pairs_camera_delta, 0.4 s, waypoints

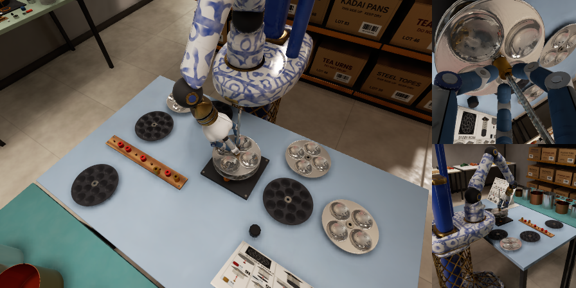R 55 8 723, 49 53 69, 87 -23 -45, 19, tips 0 -16 145, 17 10 147, -15 9 146. Base. Camera 1515, -3 -58 -82

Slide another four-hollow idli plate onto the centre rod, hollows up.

position x=-57 y=-32 z=-39 rotation rx=+0.1 ry=+0.0 rz=-0.1 grip=+33 thumb thumb_x=+0 thumb_y=-20 thumb_z=+1 index index_x=+15 index_y=+9 index_z=-1 middle middle_x=-16 middle_y=+9 middle_z=+0 | base forward=+0 left=+0 turn_left=+0.0
